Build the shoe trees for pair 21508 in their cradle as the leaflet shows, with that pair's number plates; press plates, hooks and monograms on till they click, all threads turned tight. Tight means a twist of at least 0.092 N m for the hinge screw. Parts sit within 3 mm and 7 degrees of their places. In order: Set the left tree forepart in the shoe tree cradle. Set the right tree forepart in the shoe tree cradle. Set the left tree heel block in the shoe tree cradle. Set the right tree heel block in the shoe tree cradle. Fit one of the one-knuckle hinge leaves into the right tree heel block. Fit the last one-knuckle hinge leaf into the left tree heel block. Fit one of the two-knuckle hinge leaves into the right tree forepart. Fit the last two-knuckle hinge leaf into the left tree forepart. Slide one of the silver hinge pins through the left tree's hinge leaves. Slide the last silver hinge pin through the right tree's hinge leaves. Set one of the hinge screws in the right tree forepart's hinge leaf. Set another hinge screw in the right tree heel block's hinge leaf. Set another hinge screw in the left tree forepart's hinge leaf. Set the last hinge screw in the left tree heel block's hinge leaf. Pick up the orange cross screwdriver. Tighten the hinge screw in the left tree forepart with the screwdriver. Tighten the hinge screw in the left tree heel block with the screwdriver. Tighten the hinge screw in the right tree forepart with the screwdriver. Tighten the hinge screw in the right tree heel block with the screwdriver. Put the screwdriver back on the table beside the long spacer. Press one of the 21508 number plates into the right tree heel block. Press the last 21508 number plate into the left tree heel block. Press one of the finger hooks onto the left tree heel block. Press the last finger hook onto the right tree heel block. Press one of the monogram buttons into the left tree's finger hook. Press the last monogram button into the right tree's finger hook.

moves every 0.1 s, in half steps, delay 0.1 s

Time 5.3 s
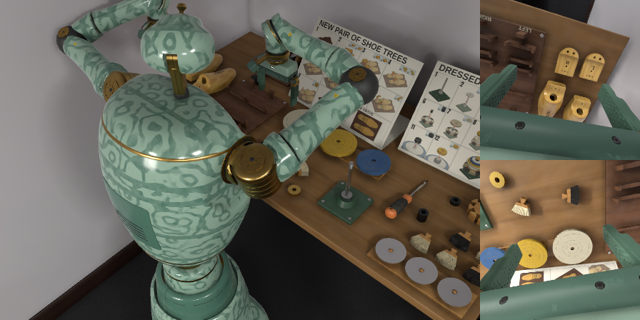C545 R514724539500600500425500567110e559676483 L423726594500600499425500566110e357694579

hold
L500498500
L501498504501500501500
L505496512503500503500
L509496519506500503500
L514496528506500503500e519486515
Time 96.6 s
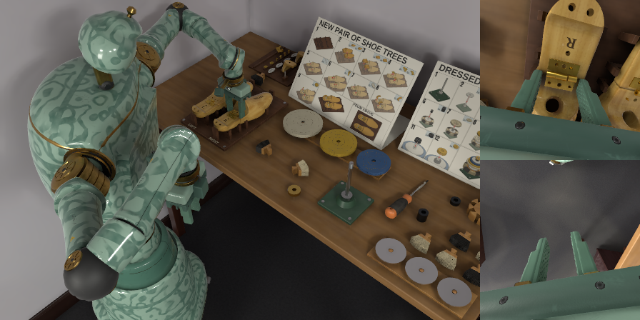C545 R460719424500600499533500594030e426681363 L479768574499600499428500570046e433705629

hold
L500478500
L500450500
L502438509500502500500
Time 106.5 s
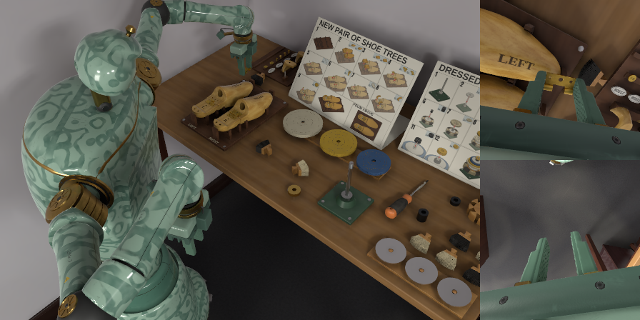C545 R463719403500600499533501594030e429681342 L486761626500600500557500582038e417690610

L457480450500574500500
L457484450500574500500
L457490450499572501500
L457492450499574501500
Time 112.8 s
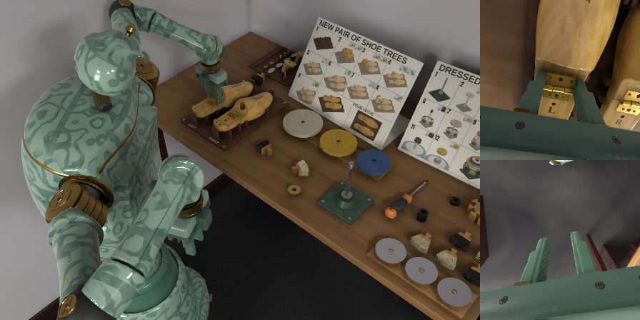C545 R463719403500600499533500594030e429681342 L459768594499600499572500431038e393688606

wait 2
L500500500500500500510
L500500500499500499508
hold
L500500500500500500500
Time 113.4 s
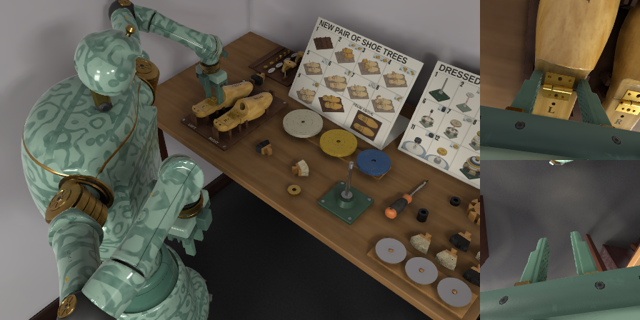C545 R463719403500600499533500595030e429681342 L459768594500600499572500431046e393688606

L501488501
L501462501
L501442501497496500500
L508442506496488501500
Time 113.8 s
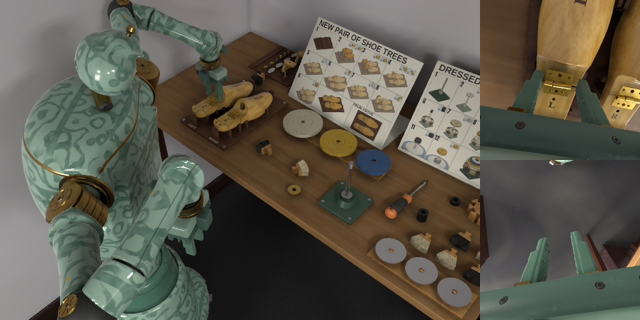C545 R463719403500600499533501594030e429681342 L459763594499600499572500431046e392687606

L522458515491476505496
L538478527484458506500
L551492535480444508494e549510515
L558498540478436509500e554514515
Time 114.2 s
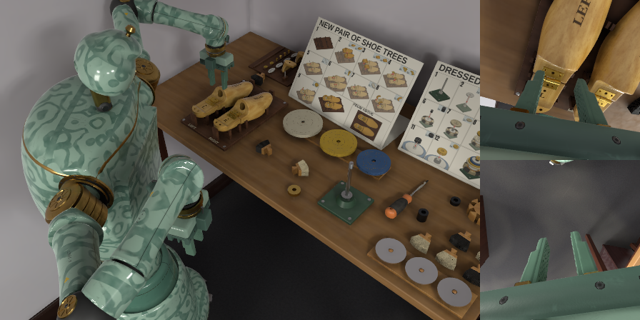C545 R463719403500600499533500594030e429681342 L465756598497600490586498450038e395684606

L560500540478434509497e559518514
L562502541477432507500
L566504543476432503496
L566510543476432500500
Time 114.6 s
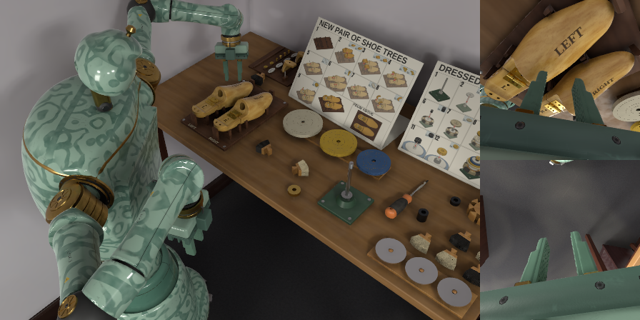C545 R463719403500600499533500595030e429681342 L478756607500596473600499497031e407688609

L569516546478430496497
L570518547481432491500
L571520549481432485496
L571520549484432482500
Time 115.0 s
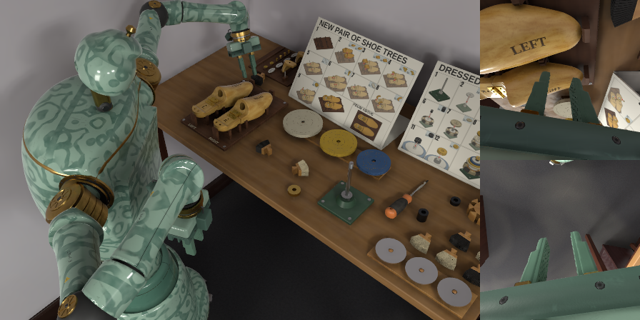C545 R463719403500600499533500594030e429681342 L493759616520590462589499545024e417692610

L571520551487430480496
L571520554487430480500
L570522556487430480497
L570522556488432478500
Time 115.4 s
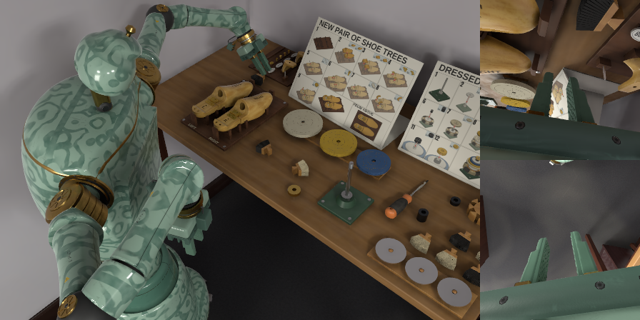C545 R463719403500600499533500594030e429681342 L508764627549581469556497583017e421696610

L563520554490436480500
L550516543489446483500
L535510533494462487500
L518504516497480494500
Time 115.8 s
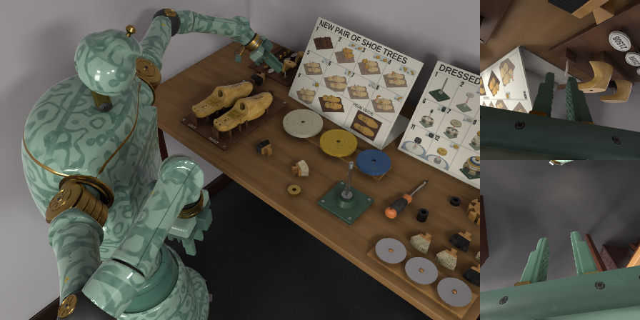C545 R463719403500600499533500594030e429681342 L521768637568572488517501599017e426700610

L504500504500494497497
L499498499501500499497
hold
hold
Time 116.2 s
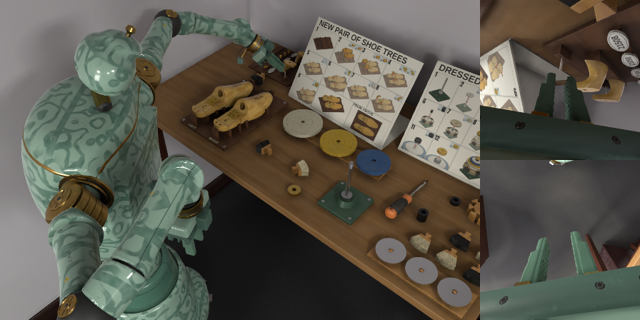C545 R463719403500600499533500594030e429681342 L522768638570571491512501599014e426700610

hold
L506512497
L510526496501500501500
L509532498
L503528500
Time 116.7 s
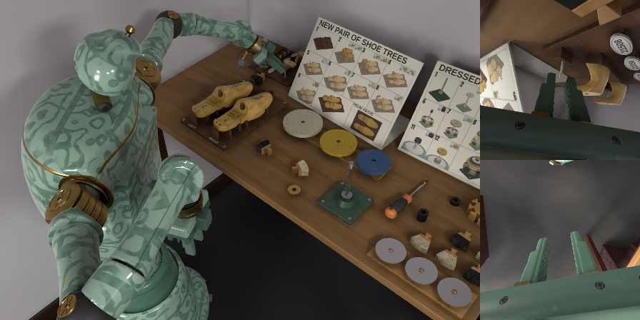C545 R463719403500600499533500594030e429681342 L523771638570571491512501599014e428702610

L500518500
hold
hold
hold
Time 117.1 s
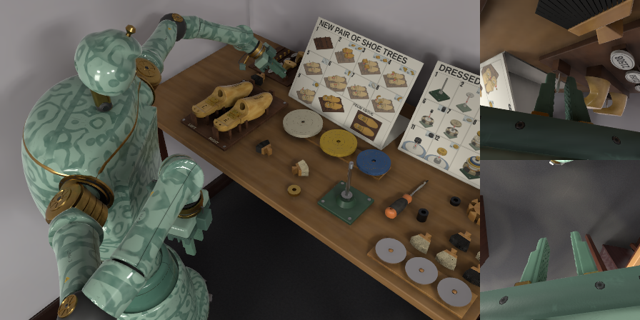C545 R463719403500600499533500594030e429681342 L524775638570571491512500599014e430703609

L499498499500500500486
hold
hold
hold
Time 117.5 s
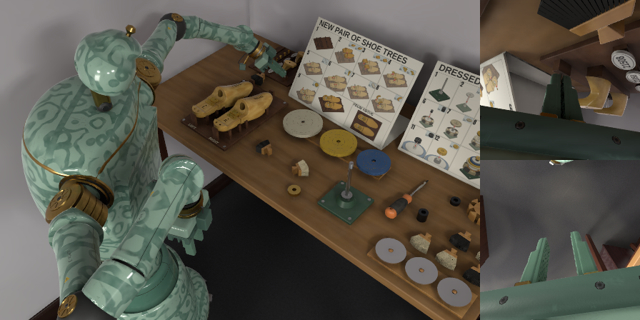C545 R463719403500600499533500594030e429681342 L524775638570571491512500599002e430703609

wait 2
L500472500
L500446500
L499438501
L500446500
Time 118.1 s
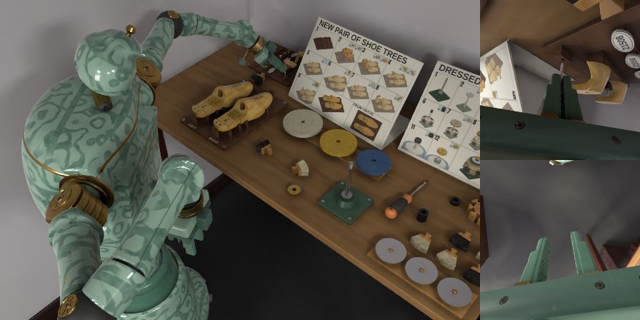C545 R463719403500600499533501594030e429681342 L524768638570571492511500599002e428701610

L500468500
L500488500
hold
hold
hold
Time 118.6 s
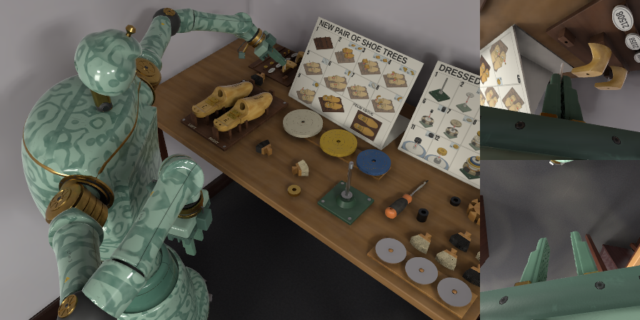C545 R463719403500600499533501594030e429681342 L524762638570571492512500599002e426699610

hold
L499500499
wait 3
B499497500
B495488500
B490477500
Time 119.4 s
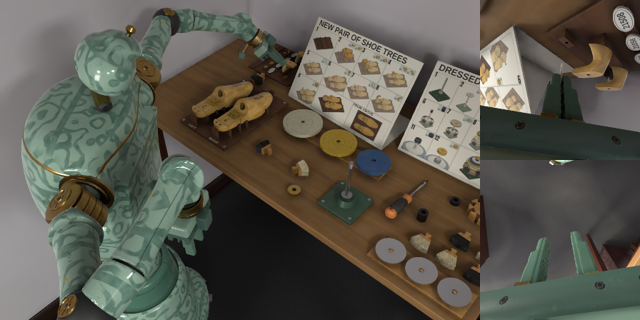C545 R463719403500600499533501594030e429681341 L524763637570571491512501599002e425699610

B487468500
B485463500
B484462500
B486467500
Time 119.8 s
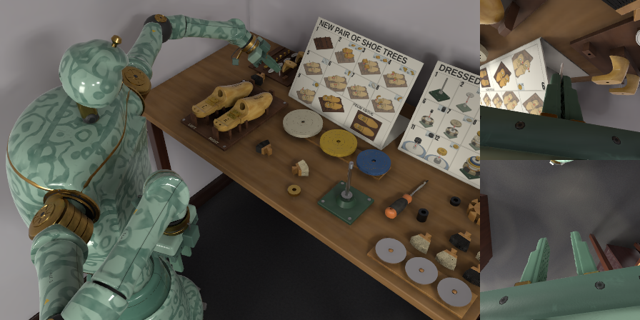C545 R457719391500600499533500594030e423681330 L517762625570571492512500599002e419699598

B490477500
B495489500
L503504503500500500500
L503504503
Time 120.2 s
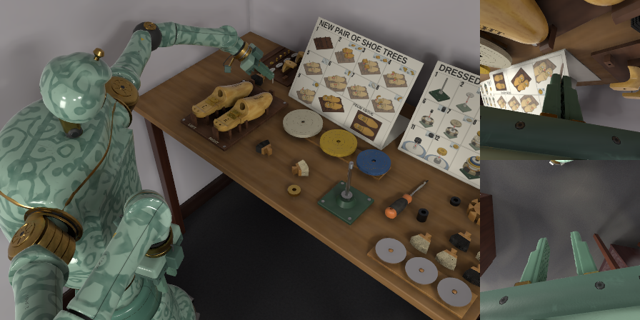C545 R451719381501600500533500594030e417681320 L511762616570571492512500599002e414699589

hold
hold
hold
hold
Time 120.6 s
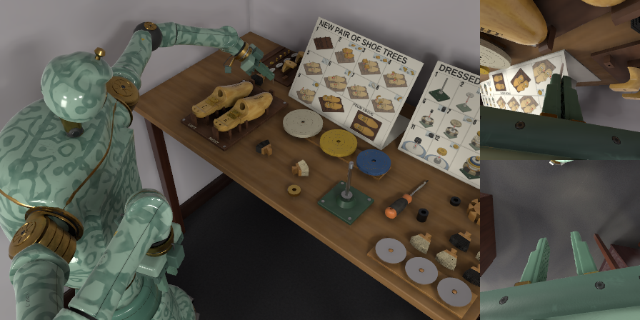C545 R451719382500600499533500594030e417681320 L512762616570571492512500599002e413699589

L494492500497496503500
L486482499495488507500
L470478497492476515500
L458480495488464525500
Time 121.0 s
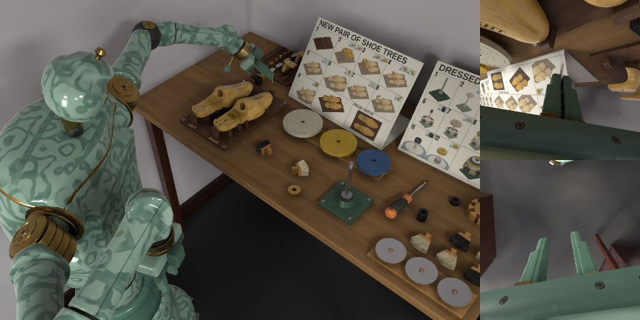C545 R451719382500600499533501594030e417681321 L511761616568573493508502600002e412698589

L448480493484454530500
L439480493481448536500
L435480491478446536500
L435482491477446534500
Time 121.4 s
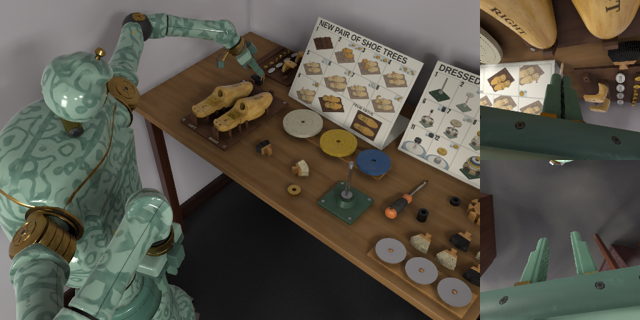C545 R451719382500600499533501594030e417681321 L500757615552585505475510596002e406690589

L435484488474446534500
L436484486470444530500
L436486483466444525500
L437490481464444522500
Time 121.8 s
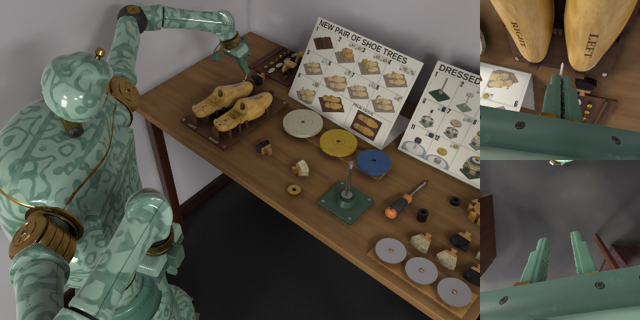C545 R451719382500600499533501594030e417681321 L487753613529595505437515576002e405683587

L440494482461446517500
L443496482458446511500
L443500482457444506500
L446502482459444502500e459500497
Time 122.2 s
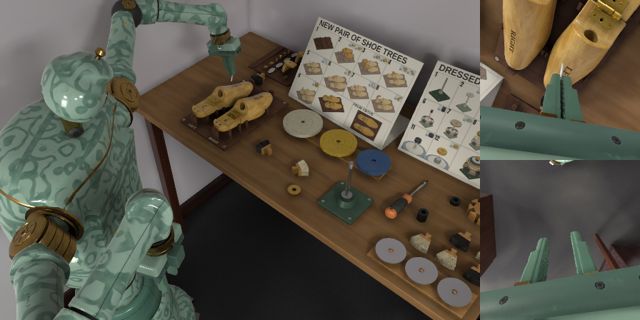C545 R451719382500600499533501594030e417681321 L474751609519598489411522540002e401677586

L446504482459444499500e443518500
L448506482458446498500e438528500
L450506483458446495500e432532497
L451508485459446491500e424534491
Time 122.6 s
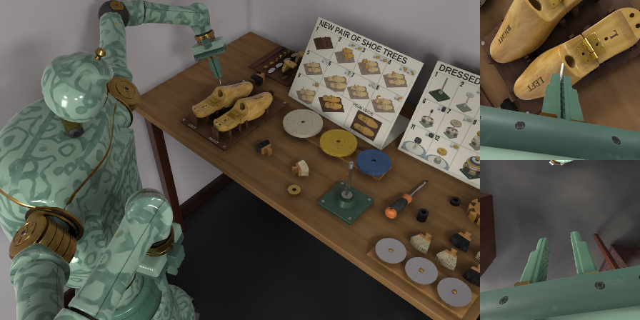C545 R451719382500600499533500595030e417681321 L463752605527591470404526493002e391679585

L450512486461444487500e412544483
L452518489464446484500e408556476
L459530491471452483500e411570470
L468540494477462483500e426576470
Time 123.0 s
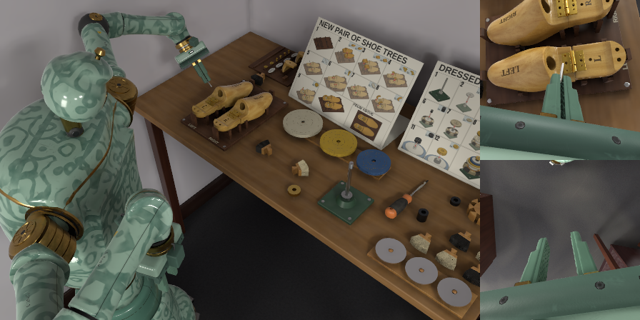C545 R451719382500600499533500594030e417681320 L453755602549578461418526449002e373688582

L478546496486476488500e457568480
L489546499495488494500e478554488
L497528500e493532495
hold
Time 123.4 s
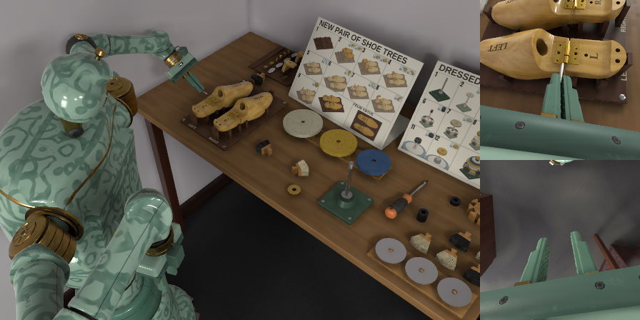C545 R451719382500600499533500594030e417681321 L448765601563568463432525431002e362702577

L497500500
L497498500500500500500
L500500500
L501504499
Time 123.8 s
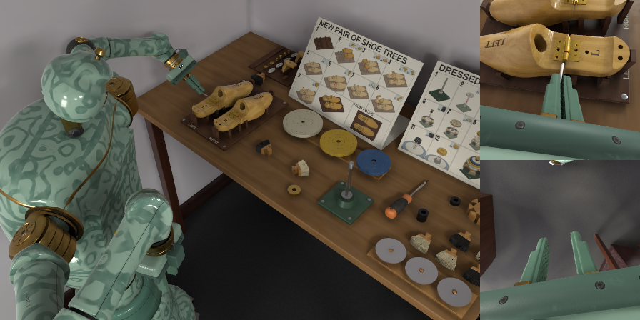C545 R451719382500600499533500594030e417681321 L448766601563568464433526431002e362704577

L503506494501498501500
L503506492
hold
L500500497
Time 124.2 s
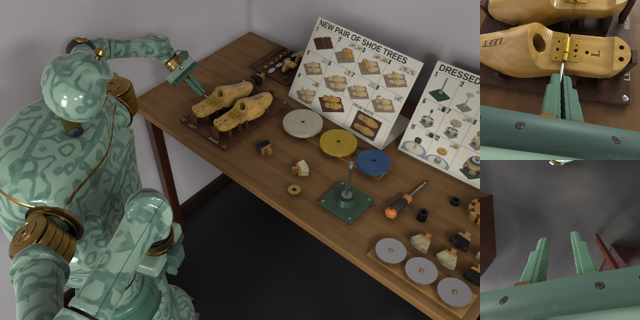C545 R451719382500600499533500594030e417681321 L448767600563569465433525430002e361703577

hold
L501500499
L503500497
L506500495
L509500492
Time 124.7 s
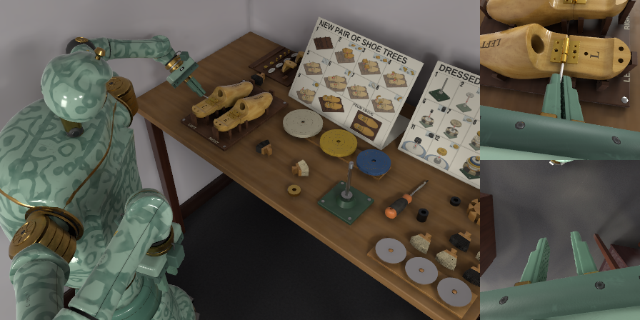C545 R451719382500600499533500594030e417681321 L449768599563569465433525430002e362704577

L508498490
L508498490
L509498492
L509500492
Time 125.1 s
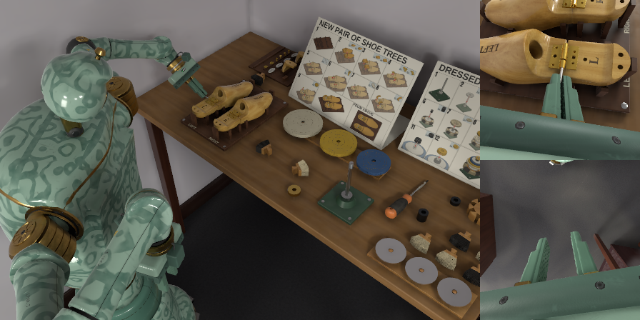C545 R451719382500600499533500594030e417681321 L451767598563569465433525430002e362703577

L509500492
L506500492
hold
hold
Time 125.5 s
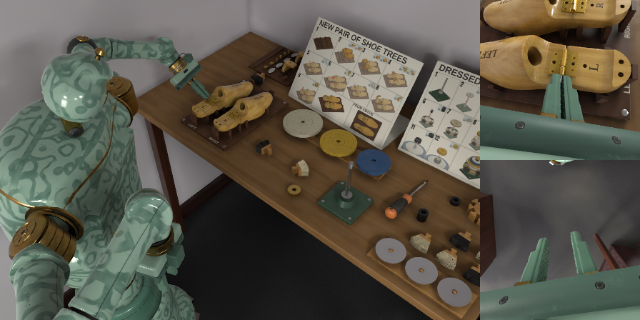C545 R451719382500600499533501594030e417681321 L452768596563569465433525430002e362703578

hold
L501500499500500500510
hold
L500500497
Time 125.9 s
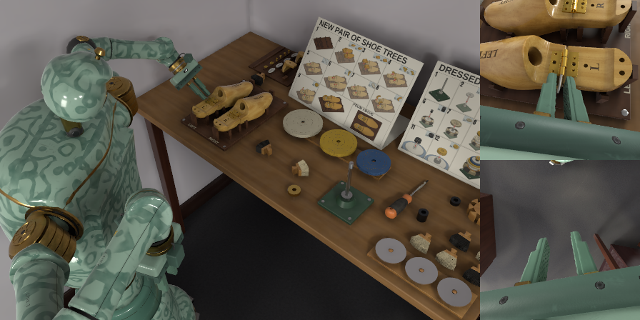C545 R451719382500600499533501595030e417681321 L452767596563569465433526430012e362703578

hold
L497496500
L490488504
L485482508500500503500
L488482505504498510500
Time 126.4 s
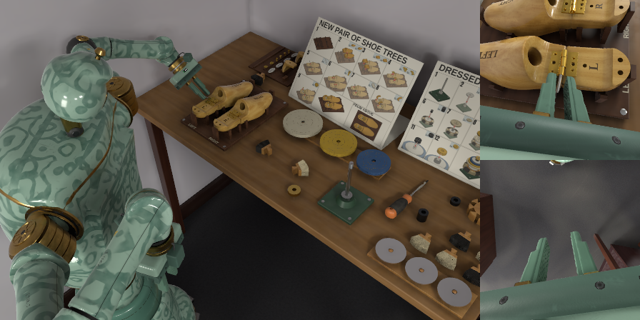C545 R451719382500600499533501594030e417681321 L452766596563569465433525430012e362702577

L493488504510498523500
L493498504518496538500
L491506502522494548500e546414515
L490508501525492551500e562414514
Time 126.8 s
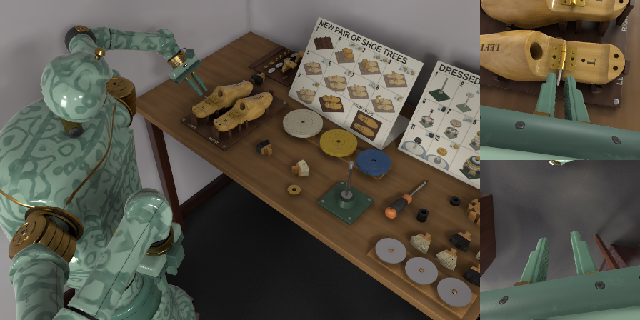C545 R451719382500600499533501594030e417681321 L449764598552581471431520430012e365692579

L491506502526492552500e574420513
L490506504525494551500
L490504504522494545500
L490502504517494536500
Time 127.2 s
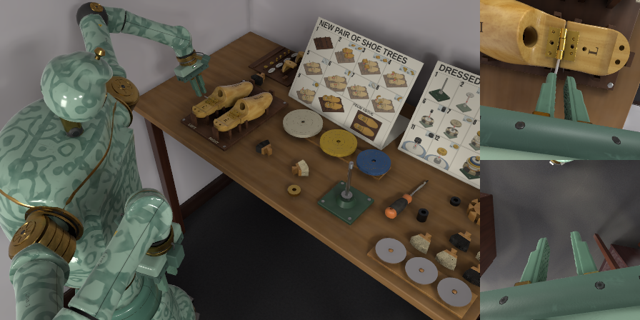C545 R451719382500600499533501594030e417680321 L447765599518598490430506429012e379675581

L493500501512496525500
hold
hold
L499498501500500500500
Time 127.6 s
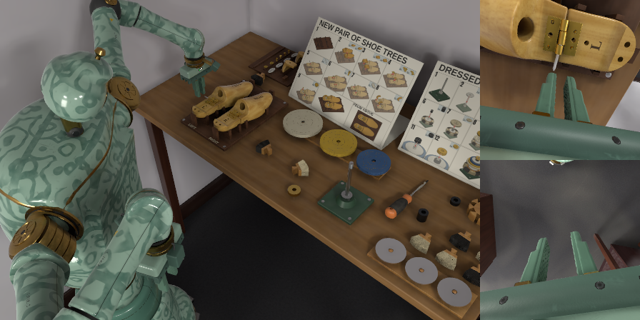C545 R451719382500600499533501595030e417680321 L446765599500600499431499427012e388671582

hold
L499502501
L497506500501500501500
L496508501
L496510501
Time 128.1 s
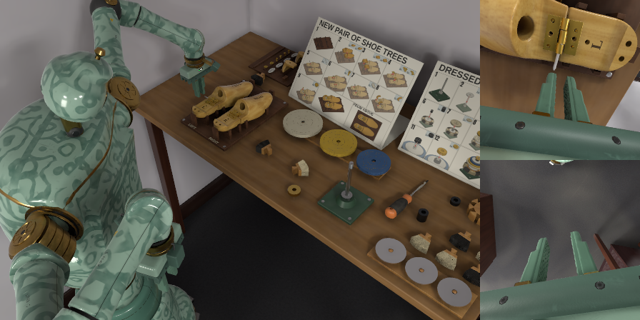C545 R451719382500600499533500594030e417681321 L446766599500600500431499427012e389671582

L497510503500498500500
L500508500
L503504497
L505502493
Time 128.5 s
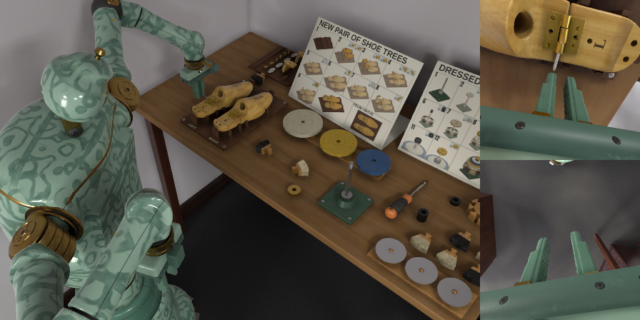C545 R451719382500600499533500594030e417681321 L445768600499600500432499427012e389671583

L508500490
L507498493
L506496495
L506496495
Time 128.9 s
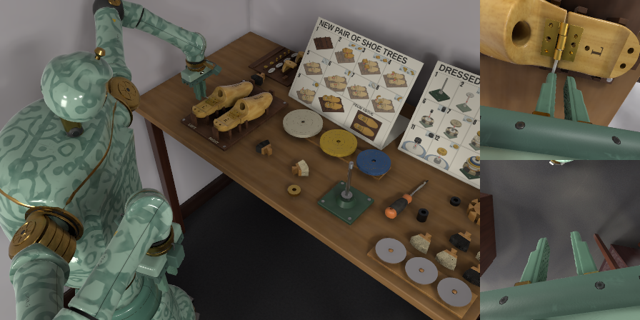C545 R451719382500600499533500594030e417681321 L447768598499600500432499427012e390672583

L507498493
L509500492
L508500490
L509500489
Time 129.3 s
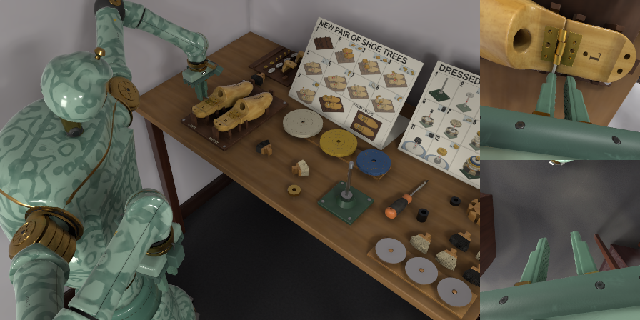C545 R451719382500600499533500595030e417680321 L448768597499600500432499427012e391672583

L500500500500500500500
hold
hold
hold
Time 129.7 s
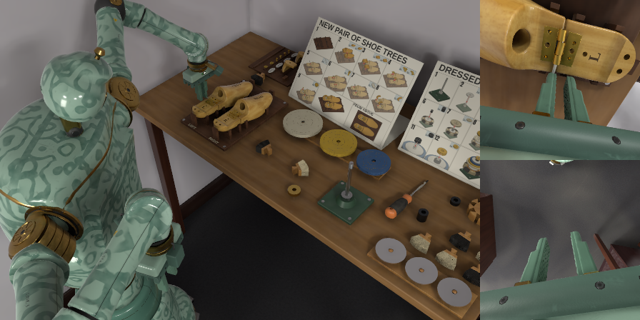C545 R451719382500600499533500594030e417681321 L448768597498600501432499427012e392671583

L501498499499500499500
hold
L501500499499500499500
L500500500497500497500
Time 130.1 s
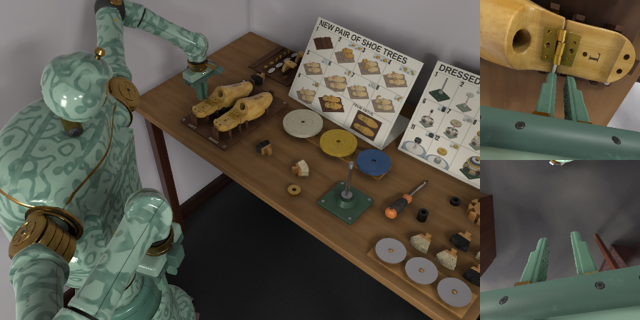C545 R451719382500600499533501594030e417681321 L448768597498600500432499427012e392671583

L499498501
L501498499
L506498495
L509500492
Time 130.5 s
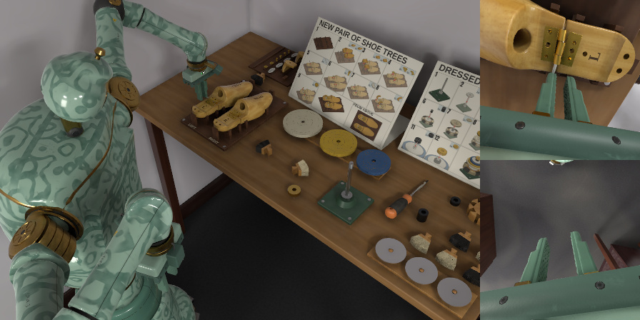C545 R451719382500600499533500594030e417681321 L448768597500600499432499427012e391671583

L500500500500500500500
L499500501499500499500
hold
hold
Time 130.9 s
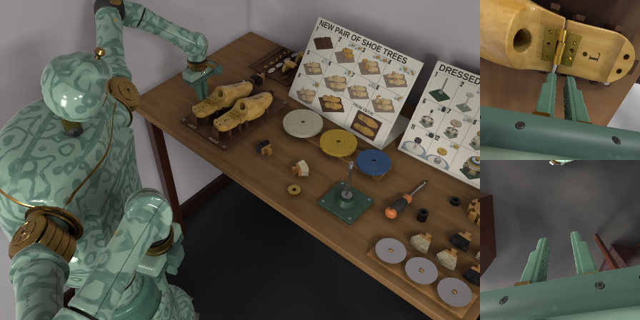C545 R451719382500600499533500594030e417681321 L448768597499600499432499427012e391671583

hold
hold
hold
L500498500
L499498501501500499500
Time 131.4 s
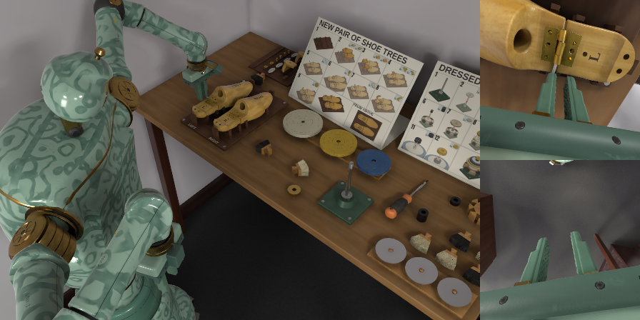C545 R451719382500600499533500594030e417681321 L448768597500600499432499427012e391671583

L500498500
L503498494
L506498492
L510500491
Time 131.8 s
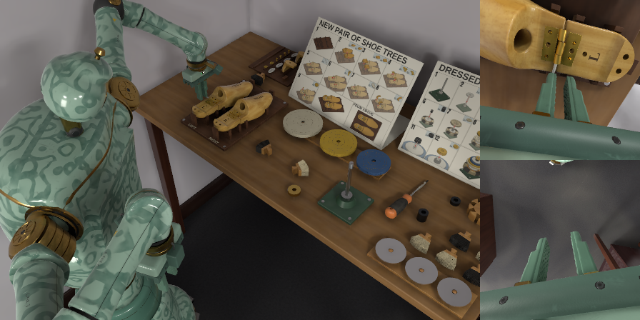C545 R451719382500600499533500595030e417681321 L448767597500600500432500426012e391671583

L500500500500500500500
L500500500
hold
hold
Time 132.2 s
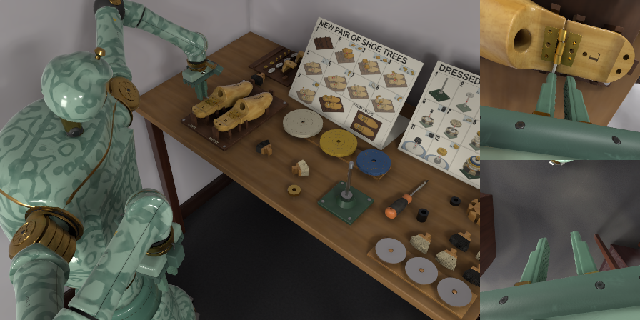C545 R451719382500600499533500594030e417681321 L448767597499600500432500426012e391671583

hold
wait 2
L501500499499502499500
L500500500
hold
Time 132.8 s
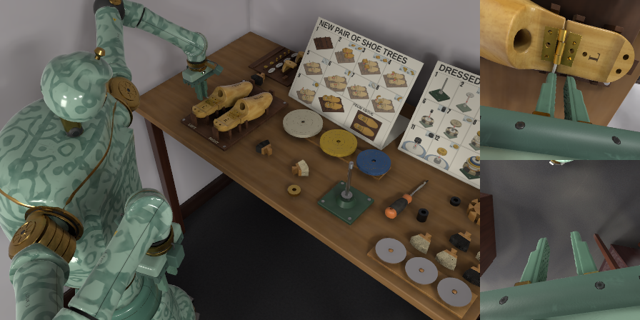C545 R451719382500600499533500594030e417681321 L448767597500600500432500427012e391671583

L500502500
L501502499
hold
hold
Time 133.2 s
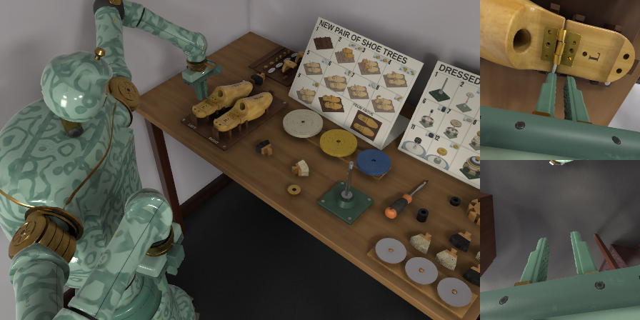C545 R451719382500600499533500594030e417681321 L448768597500600500432500427012e391671583

L502500496
hold
hold
hold
L502500496
